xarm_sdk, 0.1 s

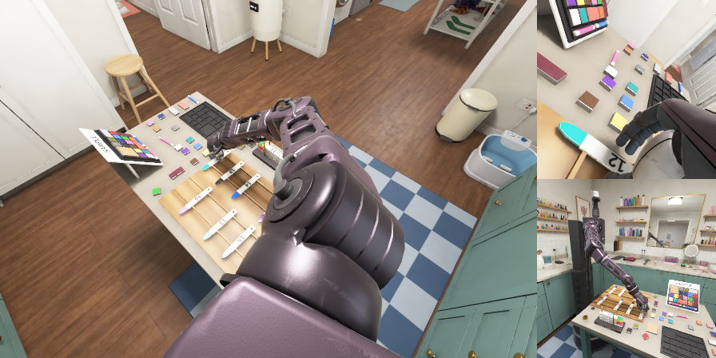R 487 -484 34, 4 4 -100, 92 -38 2, 26, tips 13 20 104, 20 59 105, 5 59 105, -8 34 55, -18 33 50. Base. Head -64 56. Camera 83 -67 706, 24 -50 -83, -90 -44 0
arm.set_servo_cartesian([487.5, -484.4, 33.7, 178.8, -3.1, 67.7])
arm.set_gripper_position(276)
arm.move_thumb(12.5, 20.0, 104.3)
arm.move_index(19.8, 58.7, 104.9)
arm.move_middle(5.1, 58.8, 105.3)
arm.move_ring(-8.0, 33.5, 55.1)
arm.move_little(-18.0, 32.7, 49.7)
base.move(0.0, 0.0, 0.0)
head.move(-64.2, 55.9)

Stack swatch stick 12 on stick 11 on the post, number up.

arm.set_servo_cartesian([494.0, -480.9, 28.0, 178.5, -2.8, 71.2])
arm.set_gripper_position(275)
arm.move_thumb(12.5, 20.1, 104.3)
arm.move_middle(5.1, 59.5, 105.4)
arm.move_ring(-8.0, 33.4, 55.1)
arm.move_little(-17.4, 32.6, 49.0)
base.move(0.0, 0.2, 0.0)
head.move(-64.1, 55.9)
